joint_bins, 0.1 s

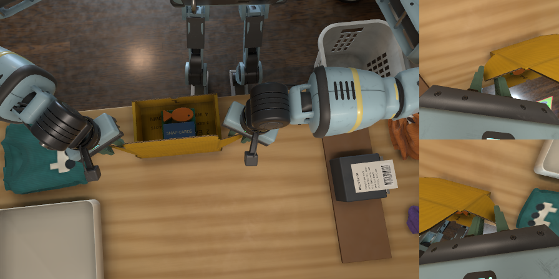R joints 117 68 -91 117 96 -80 19, 449 -294 178, 6 19 -98, 51 -85 -13, 23. L joints 125 21 -99 112 -89 71 -114, 428 4 176, 9 -18 -98, -42 -90 13, 24. Torso joints 421. Base. Camera 552 -72 942, -15 1 -99, 2 100 0

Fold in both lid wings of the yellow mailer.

129 129 127 133 125 129 147 44 130 126 127 131 123 129 150 48 128 128 128 128
